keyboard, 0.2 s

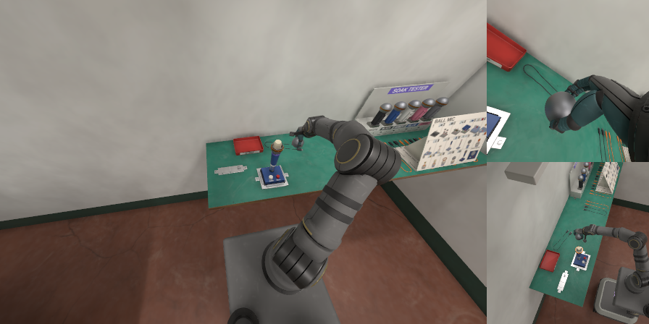R 279 577 602, 0 100 0, 15 0 99, 53, tips 13 6 105, 20 72 105, 5 71 105. Base. Camera 1558, 0 78 63, 100 0 0

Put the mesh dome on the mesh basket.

> a31 r41 s16 q1 x15
